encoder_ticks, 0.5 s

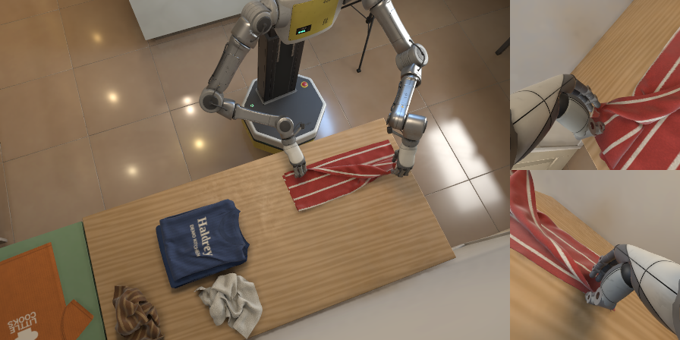R joints 18 50 -54 112 -12 -59 80, 601 -261 827, 31 -2 -95, 95 -4 31, 30, tips 15 28 134, 25 74 135, 7 74 135, -11 74 131. L joints 58 27 -48 76 46 -69 25, 785 95 937, -8 4 -100, -90 42 9, 30, tips 15 -28 134, 25 -74 136, 6 -74 136, -11 -74 131. Torso joints 772. Base. Camera 1038 -688 2459, -30 14 -94, 41 91 0
2254,2621,1431,3320,1910,1379,2961,30,15,28,134,25,74,135,7,74,135,-11,74,131,2705,2359,1505,2915,2575,1263,2333,30,15,-28,134,25,-74,136,6,-74,136,-11,-74,131,772,0,0,2048

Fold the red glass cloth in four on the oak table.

2260,2617,1432,3310,1916,1385,2958,17,16,34,134,25,66,135,7,66,135,-11,66,131,2705,2359,1505,2915,2576,1263,2333,30,15,-28,134,25,-74,135,6,-74,136,-11,-74,131,772,0,0,2048
